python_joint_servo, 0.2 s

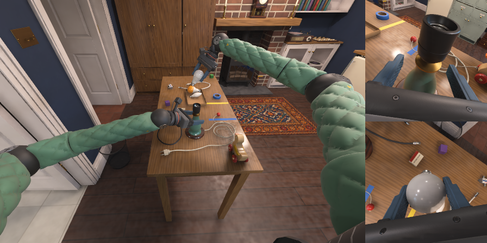R joints 86 47 -77 78 -71 80 -94, 936 -297 226, 6 51 -86, 82 46 33, 58. L joints 67 27 -82 112 -134 26 -156, 699 -223 111, 29 -89 -34, -95 -31 0, 77. Torso joints 589. Camera 148 -23 577, 74 -17 -65, -22 -97 0
right.servo_j([1.499, 0.822, -1.343, 1.360, -1.238, 1.395, -1.632])
right.gripper.move(0.058)
left.servo_j([1.161, 0.471, -1.439, 1.949, -2.333, 0.457, -2.728])
left.gripper.move(0.077)
torso.move(0.589)

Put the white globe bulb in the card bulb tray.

right.servo_j([1.425, 0.806, -1.330, 1.268, -1.161, 1.303, -1.408])
right.gripper.move(0.053)
left.servo_j([1.186, 0.541, -1.440, 2.016, -2.304, 0.456, -2.725])
torso.move(0.590)
